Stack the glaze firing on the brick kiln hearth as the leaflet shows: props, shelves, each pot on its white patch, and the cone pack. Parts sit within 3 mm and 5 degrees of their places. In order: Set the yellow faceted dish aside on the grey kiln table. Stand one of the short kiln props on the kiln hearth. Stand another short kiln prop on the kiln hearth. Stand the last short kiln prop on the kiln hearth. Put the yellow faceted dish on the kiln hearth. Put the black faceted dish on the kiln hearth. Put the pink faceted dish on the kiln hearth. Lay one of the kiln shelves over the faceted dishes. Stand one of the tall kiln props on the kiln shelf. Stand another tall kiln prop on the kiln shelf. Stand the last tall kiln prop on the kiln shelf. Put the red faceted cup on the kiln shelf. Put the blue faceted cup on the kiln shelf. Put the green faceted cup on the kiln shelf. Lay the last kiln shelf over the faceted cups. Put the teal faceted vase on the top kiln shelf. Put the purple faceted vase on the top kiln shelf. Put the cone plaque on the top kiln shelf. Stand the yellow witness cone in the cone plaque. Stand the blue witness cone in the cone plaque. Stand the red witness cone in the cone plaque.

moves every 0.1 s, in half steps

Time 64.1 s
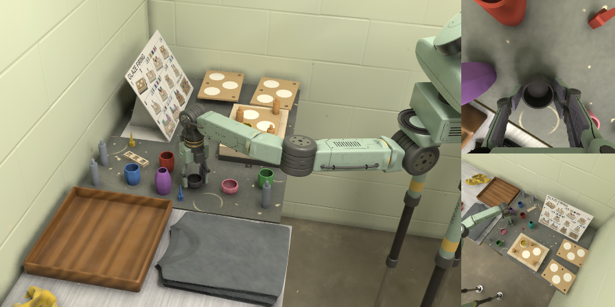C536 R480780601500600500588500548055e554717549

R507446509
R521438525500498500500
R542442547500496500500
R560444569498492499500
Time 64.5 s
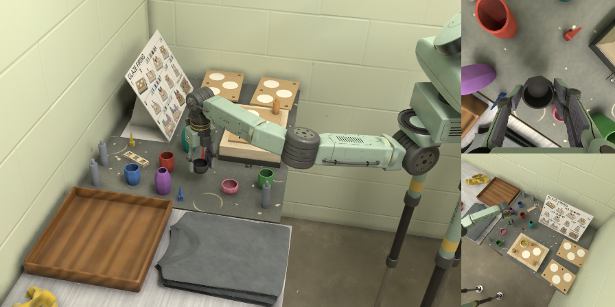C536 R486768609499600500587501550055e554710549

R570442581498488499500
R575442587501486498500
R576442590501484498500
R578446590501484498500
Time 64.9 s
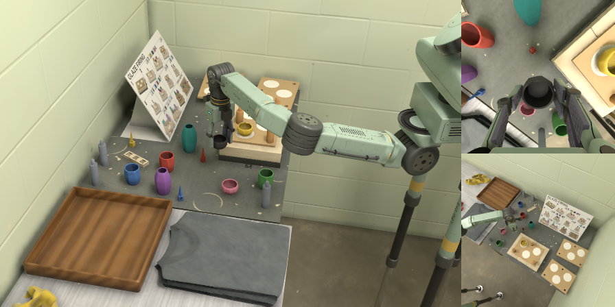C536 R502756627499600500580501559055e555702554

R579452591501484498500
R582460590501486498500
R588466592500486500500
R588476590500490500500
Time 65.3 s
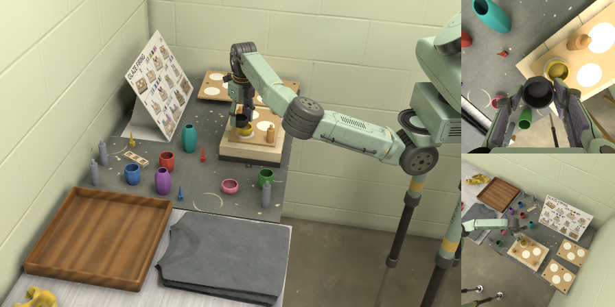C536 R520747647499600499574501567055e556695564

R591486589
R591500589501498498500
R585516582
R566532565
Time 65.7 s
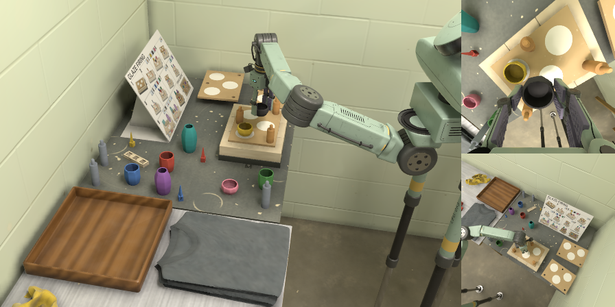C536 R538749665500600499573501569055e557693576

R544544544
R523544523
R510534508
R504520501
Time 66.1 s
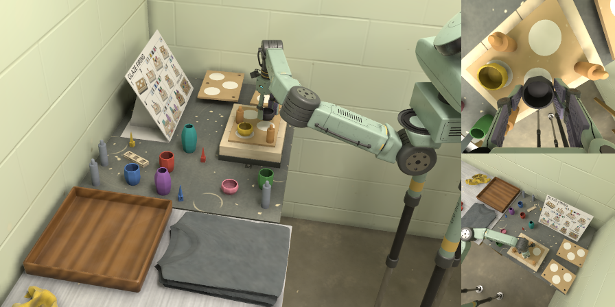C536 R543757670500600499573500569055e557697581

R500508500
hold
hold
hold
R498506499
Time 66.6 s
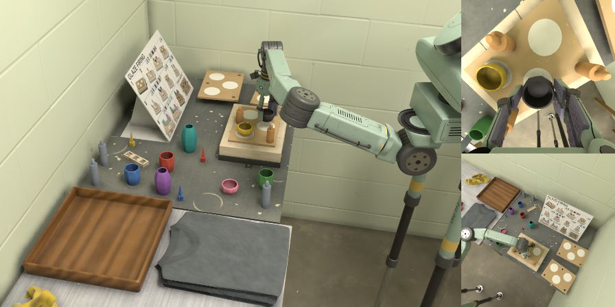C536 R543757670500600500573500569055e556697581

R498514499502498501500
R498524499
R498528499
R498526499
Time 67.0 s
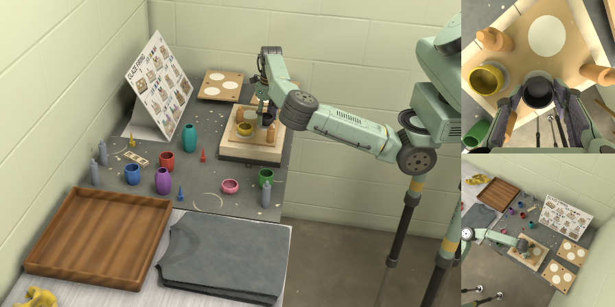C536 R543763670500600500572500569055e556699580

R500520500
R500512500
R500508500
hold
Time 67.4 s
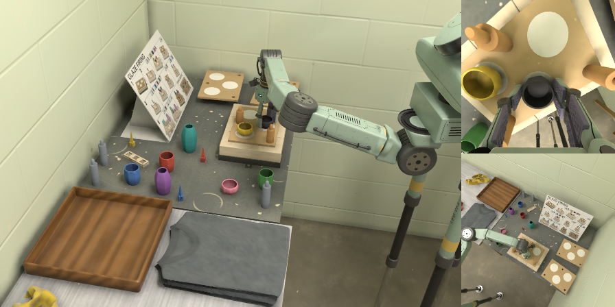C536 R543765670500600500572500569055e555701580

hold
R500502500498500499521
hold
hold
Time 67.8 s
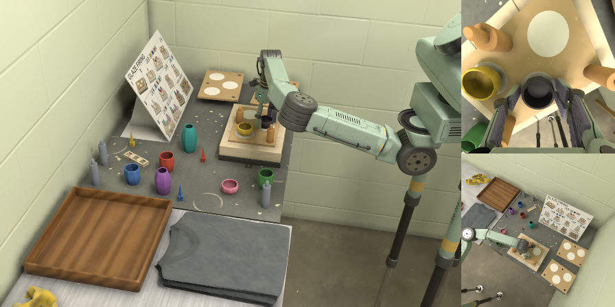C536 R542765670500600500572500569066e555701580

hold
hold
hold
R500492500
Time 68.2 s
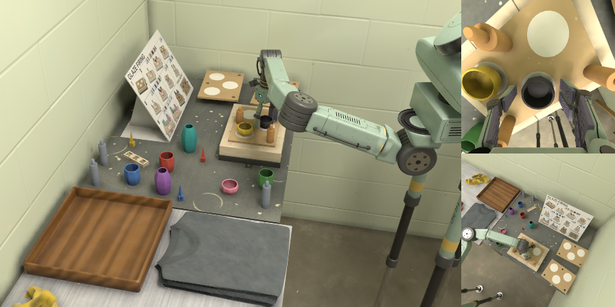C536 R543765670500600500572500569077e555701580

R500482500502500501500
R500464500
R498444499
R492436488
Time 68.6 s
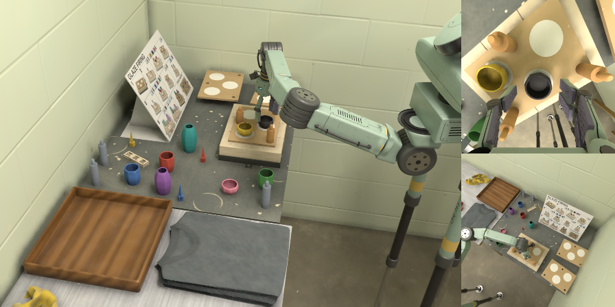C536 R542756669499600501572500569077e556697580

R479442469
R461456443500498500500
R444470422500494500500
R433484409498492499500
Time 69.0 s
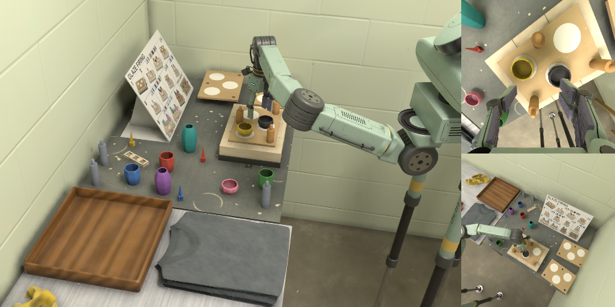C536 R533747656499600501570500571076e557693570

R427494403498492499500
R433502399500492500500
R443510394500492500500
R455518390
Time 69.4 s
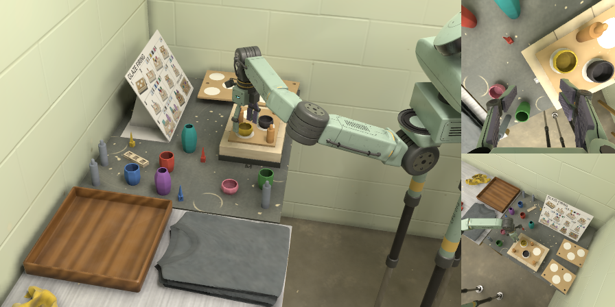C536 R519748634500600501566500575076e558694554

R464528384498498499500
R470540391
R471554393
R473562400
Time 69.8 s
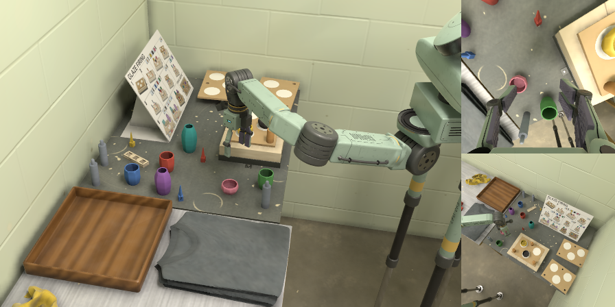C536 R513758610500600500566500575076e562698536

R477564413
R482560432
R486554450
R491542471
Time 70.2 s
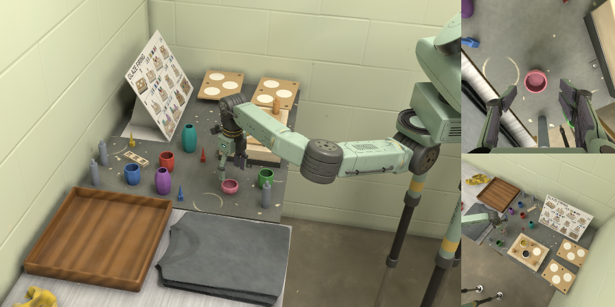C536 R509770597500600500566500575076e565704526

R496530488
R500516500
R499508502
hold
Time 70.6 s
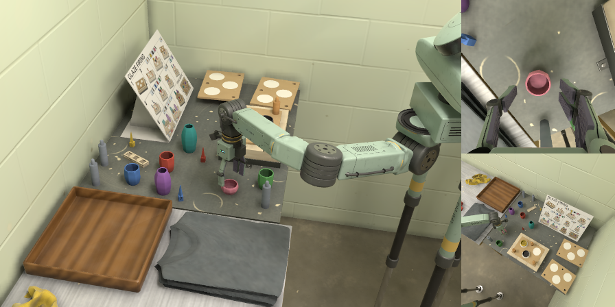C536 R509773596500600500566500575076e565706525

hold
hold
R500512500
R499526502
R499540502
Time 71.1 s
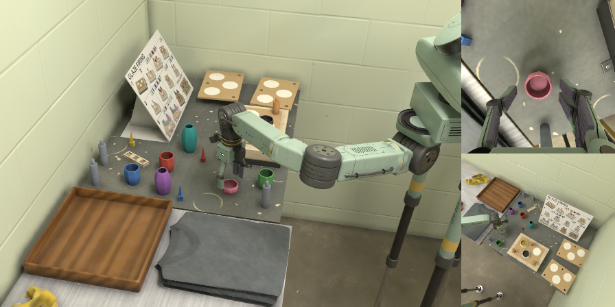C536 R509777597500600500566500575076e564708525

R499540502
R500532500
R500520500
R500508500
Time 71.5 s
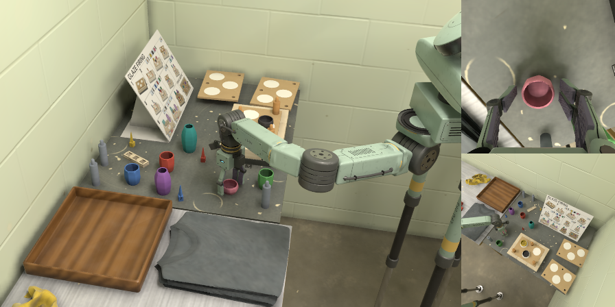C536 R509783597500600500566500575077e563711525

hold
hold
R498500499500500500473
hold
R500500500
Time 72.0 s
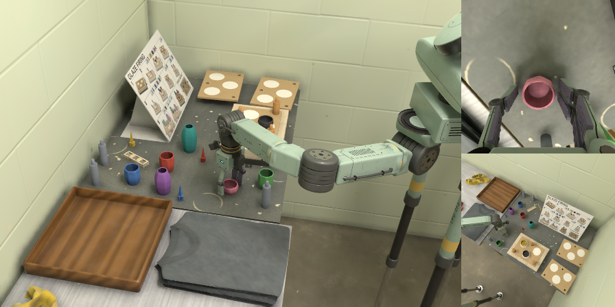C536 R509783597500600500566500575069e563711525

hold
hold
hold
hold
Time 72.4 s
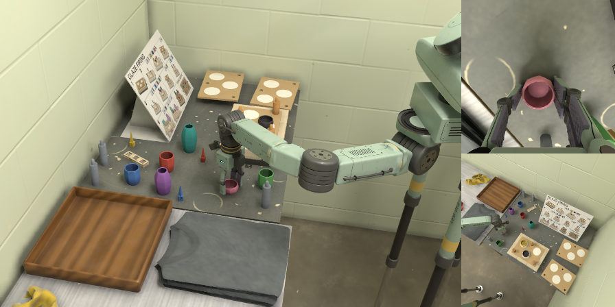C536 R509783597500600500566500575056e563711525

hold
R500494500500500500490
R500482500
R501464503
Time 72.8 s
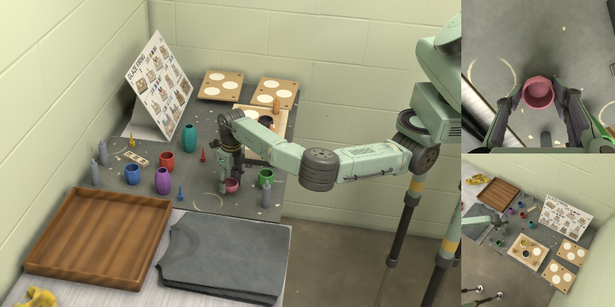C536 R509780597500600500566500575055e564710525

R503446510
R506438530
R512436560
R518438585500502500500
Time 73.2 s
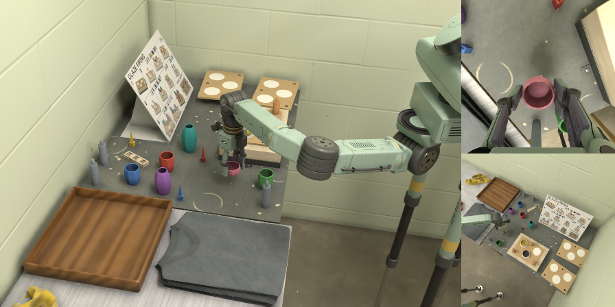C536 R511768606500600500566500575055e563704530

R519438599500504500500
R519434605500514500500
R519434605500530500500
R521434606500544500500
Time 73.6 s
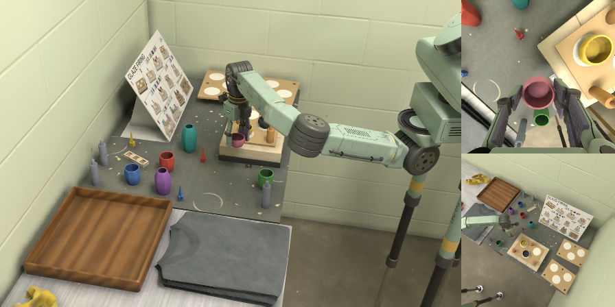C536 R515753628500600500577500564055e558698546

R522436608500550500500
R522440613502554501500
R524450613502554501500
R527460617502554501500
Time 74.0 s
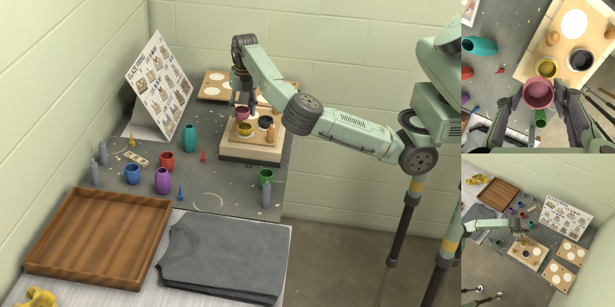C536 R520741652500600500596500529055e556695568

R530470620499554502500
R532484621499552502500
R531502618502546501500
R526528603502534501500
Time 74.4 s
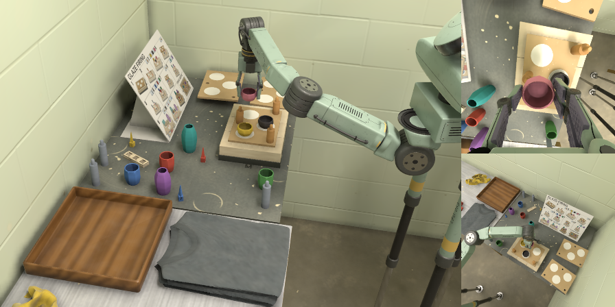C536 R527739677501600500600499493055e560696593

R519556582501518503500
R513572556501508503500
R507570534
R504558518
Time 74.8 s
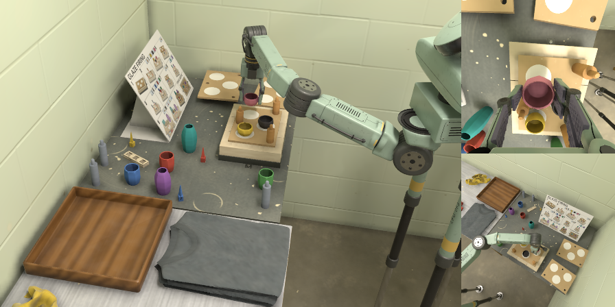C536 R529752688500600500599500487055e562703605

R502536507
R500518500
R499508497
hold
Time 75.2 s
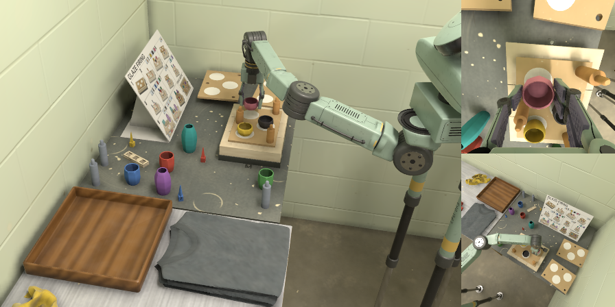C536 R529757689499600500599501487055e561705604

hold
R500500500
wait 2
R500506500
R499514502
R499524502501502498500
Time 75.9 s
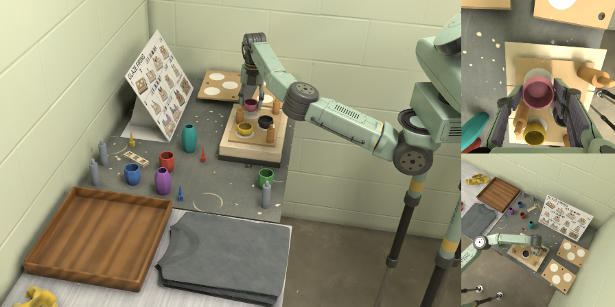C536 R529759689500600500599501487055e561706604

R501528503
R502526501
R500520500
R500514500
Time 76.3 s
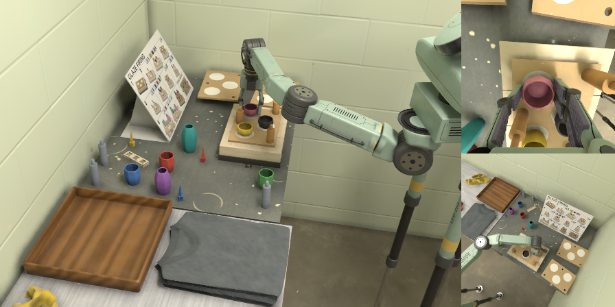C536 R529764689500600501599500487055e560709604

R500508500
hold
hold
R500502500500500500517
hold
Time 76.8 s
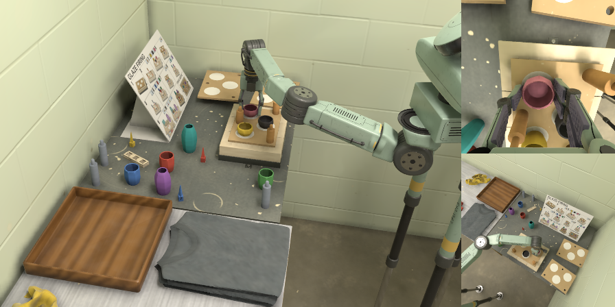C536 R529765689500600501599500487056e560709604

hold
hold
hold
hold
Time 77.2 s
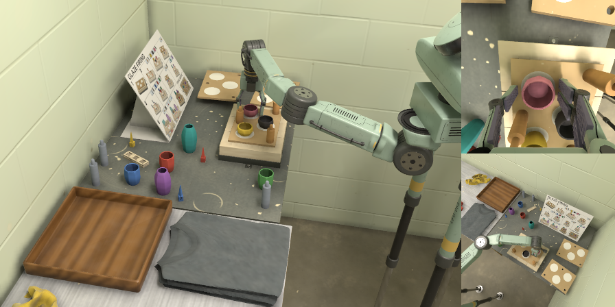C536 R529765689500600501599500487073e560709604

R500492500
R500480500
R501458503
R503436503
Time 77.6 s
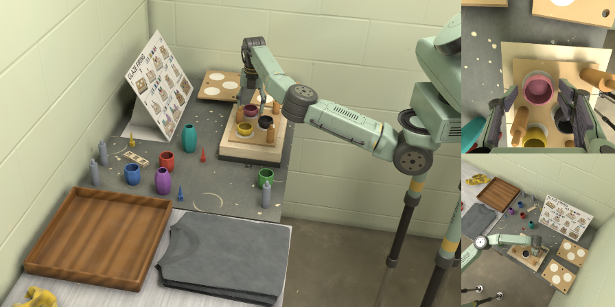C536 R529761689500600501599500487073e560707604

R516416510500500504500
R536410524501502513500
R559412543504502529500
R576430554509504546500
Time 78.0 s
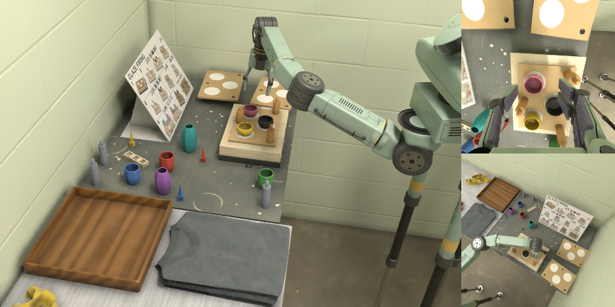C536 R536743694490599502598511486073e565697607

R590454563511506557500e525456513
R597474568511506562500e528478534
R597492572513504564500e534500557
R594504575513504564500e548504573
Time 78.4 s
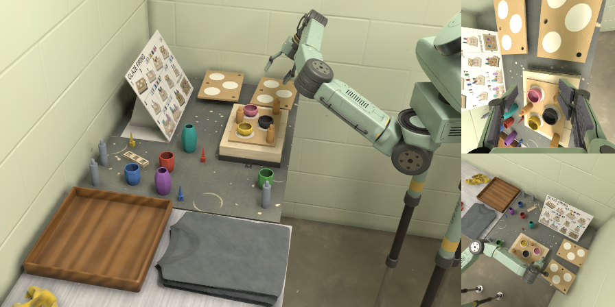C536 R556736708448585511583553485073e571691613

R592518579513506562500e564506587
R584526580513506562500e576512594
R580542578513506562500
R575556574513506562500
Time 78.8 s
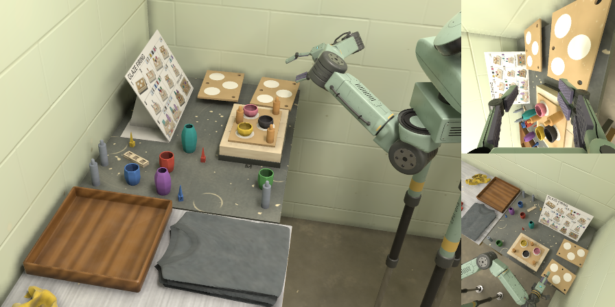C536 R573740723419555520554583488073e586694633

R569572568515506559500e601564595
R560582556512504549500
R544582542508504535500
R528574527504502518500
